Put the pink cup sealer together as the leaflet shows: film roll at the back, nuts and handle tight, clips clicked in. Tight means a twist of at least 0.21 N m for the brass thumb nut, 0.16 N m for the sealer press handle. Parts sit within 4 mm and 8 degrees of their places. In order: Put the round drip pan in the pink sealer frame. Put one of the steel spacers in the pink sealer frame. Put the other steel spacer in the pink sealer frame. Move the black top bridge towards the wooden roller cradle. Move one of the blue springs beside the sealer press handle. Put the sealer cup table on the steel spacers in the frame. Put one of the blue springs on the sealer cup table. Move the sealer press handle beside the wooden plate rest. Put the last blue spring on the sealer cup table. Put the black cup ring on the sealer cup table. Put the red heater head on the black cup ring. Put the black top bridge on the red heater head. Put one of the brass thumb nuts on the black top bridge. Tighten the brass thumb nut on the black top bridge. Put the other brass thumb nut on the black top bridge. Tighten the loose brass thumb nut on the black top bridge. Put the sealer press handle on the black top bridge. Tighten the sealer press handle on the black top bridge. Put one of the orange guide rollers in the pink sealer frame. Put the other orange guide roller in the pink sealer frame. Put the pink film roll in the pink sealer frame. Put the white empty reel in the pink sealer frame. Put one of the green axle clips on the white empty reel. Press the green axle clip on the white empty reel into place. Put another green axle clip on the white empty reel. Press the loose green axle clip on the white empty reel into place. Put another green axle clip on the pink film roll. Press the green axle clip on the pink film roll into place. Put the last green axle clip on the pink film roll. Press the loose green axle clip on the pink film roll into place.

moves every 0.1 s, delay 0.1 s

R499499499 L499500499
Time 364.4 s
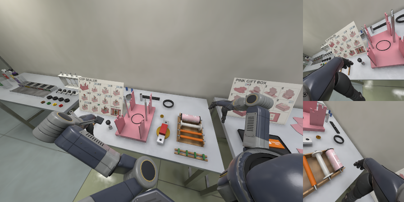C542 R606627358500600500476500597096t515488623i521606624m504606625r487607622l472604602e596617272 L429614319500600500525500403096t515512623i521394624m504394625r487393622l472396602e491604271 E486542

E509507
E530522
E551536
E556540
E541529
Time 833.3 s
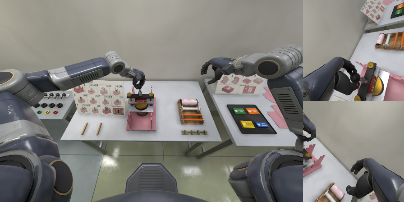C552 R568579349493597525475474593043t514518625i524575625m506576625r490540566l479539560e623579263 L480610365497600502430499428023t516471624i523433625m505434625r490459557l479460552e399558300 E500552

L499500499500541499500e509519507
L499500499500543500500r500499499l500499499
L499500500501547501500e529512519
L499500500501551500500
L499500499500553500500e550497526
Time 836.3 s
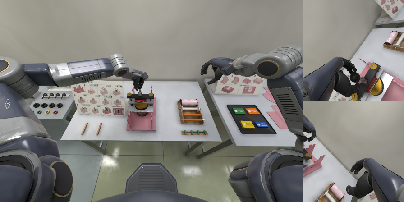C552 R568580349493597525475474593043t514518625i524575625m506576625r490540566l479539560e622579263 L480610365497600500476500403036t514479624i524428625m506428625r490460566l478461559e407543304 E500552

L500500500500450500500
L500499500500447500500e547498521
L500499499500447500500
L499499498500456501500
L499501497499467501500e531507509
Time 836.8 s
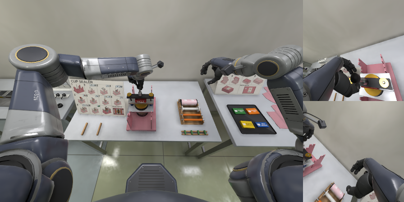C552 R567580349493597525475474593043t514518625i524575625m506576625r490540566l479539560e622579262 L481610365498600499564500423036t514479624i524428625m506428625r490460566l478461559e429544314 E500552

L499501497499481500500
L499500498499493500500
hold
hold
hold
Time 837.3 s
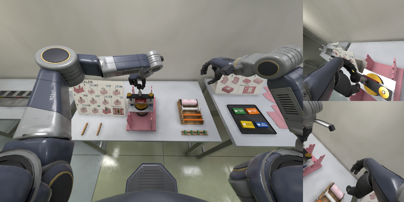C552 R567580348493597525475474593043t514518625i524575625m506576625r490540566l479539560e622579262 L481610365498600498580500440036t514479624i524428625m506428625r490460566l478461559e434545315 E500552

Le499507501
Le496517502
Le495522502
Le498520502
hold
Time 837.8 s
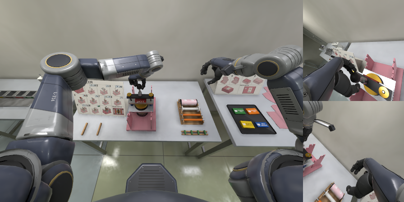C552 R567580349493597525475474593043t514518625i524575625m506576625r490540566l479539560e622579262 L481610365498600497580500440036t514479624i524428625m506428625r490460566l478461559e433552316 E500552

L499499499
hold
hold
hold
L499499499500501500500t501492500i500508500m500508500
L499499499500502500500t501497500i500501500m500501500
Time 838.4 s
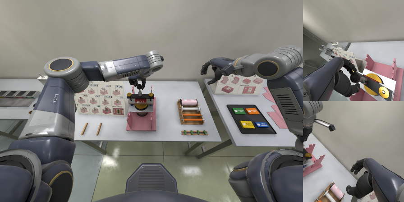C552 R567580348493597525475474593043t514518625i524575625m506576625r490540566l479539560e622579262 L481610365498600497580500439032t515477624i524430625m506430625r490460566l478461559e433553316 E500552

L499499499500503500500t501488498i499506499m500505499r500500498l501500499
L499500498500506500500t500498500i500502500m500502500r500501500l501500500
L498500499501516499500t501487497i499508498m500508498r500500499l500500499
L498499499500527499500t502477492i499514496m500512495r500500497l500500497
L498499498500539500500t503471489i498515495m500514494e466497489
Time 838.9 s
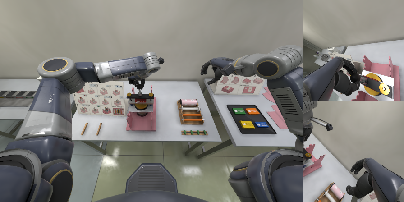C552 R567580349493597525475474593043t514518625i524575625m506576625r490540566l479539560e622579262 L480610365498600498562500422024t516473624i524434625m506434625r490460564l479461558e426552314 E500552

L499500499500548500500r500500497
L499499499500552499500t502472489i498515495r500500497l501499498e454502479
L499499499500552499500l501499498
L499499499501548499500r500500497l501499498e466504479
L499499499501544499500m499514495r500499497l500500498e474503482
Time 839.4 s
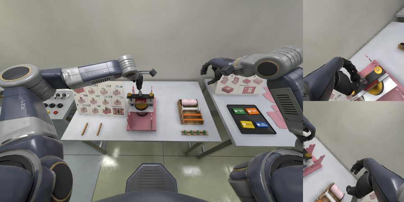C552 R568580349493597525475474593043t514518625i524575625m506576625r490540566l479539560e623579262 L481610365497600500475499403023t516472624i525434625m507434625r490460560l479460554e405553304 E500552

L499499499500542499500
L499499499500540499500r500499498l500500498
L499499499500539499500
L499500499500540500500e504522503
L499500499500542500500r499499499l500499499e512514509
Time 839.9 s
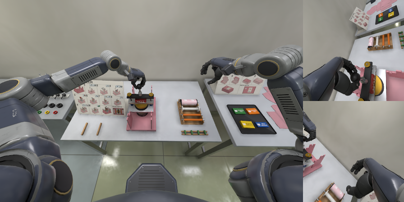C552 R568579349493597525475474593043t514518625i524575625m506576625r490540566l479539560e623579263 L480610365498600502415500448022t516471624i525434625m506434625r490459557l479460552e400562300 E500552

L499500499500544500500
L499500499500548500500
L499500499500551500500e542503525
L499500499500553500500
L499500499500549500500
